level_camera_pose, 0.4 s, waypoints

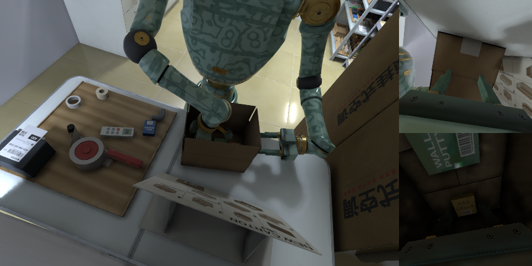R 59 691 426, -27 96 2, -7 0 -100, 60. L 303 632 404, -97 21 11, -11 1 -99, 60. Base. Camera 723, 10 82 56, 99 -12 0
R515673357473596502493500400060 L576658351403521511489501401060 B500500500

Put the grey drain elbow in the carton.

R517637356473596502492500400060
